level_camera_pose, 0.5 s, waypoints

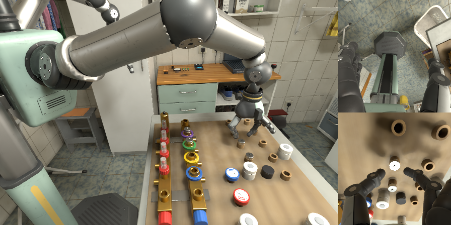R 256 411 504, 0 100 0, 98 0 19, 34, tips 0 -27 145, 23 102 129, 0 25 146, -23 102 129. L -252 243 843, 0 100 0, 83 0 -56, 126, tips 0 76 145, 23 -74 147, 0 -74 147, -23 -74 147. Base. Camera 482, -2 52 85, 100 4 0
R564603376500600500598500519034t500500500i500500500m500500500r500500500 L437561461500600500583500444126t500500500i500500500m500500500r500500500 B500500500

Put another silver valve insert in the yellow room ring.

R564610376500600500598500519034
